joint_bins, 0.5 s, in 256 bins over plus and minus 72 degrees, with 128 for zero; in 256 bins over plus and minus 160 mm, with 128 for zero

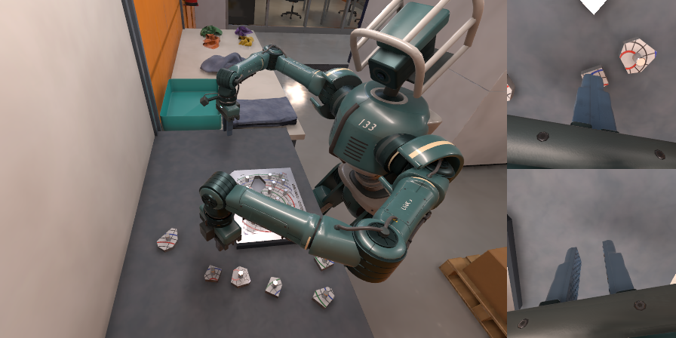R joints 104 61 -100 106 -83 90 -149, 441 -290 125, 1 1 -100, 25 -97 -1, 26. L joints 95 33 -94 76 -86 90 66, 553 191 104, 1 0 -100, -39 92 0, 0. Torso joints 374. Base. Camera 598 539 693, -23 -70 -68, -96 26 6

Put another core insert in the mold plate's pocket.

128 128 128 128 128 128 128 60 125 128 127 122 126 125 123 60 128 128 128 128
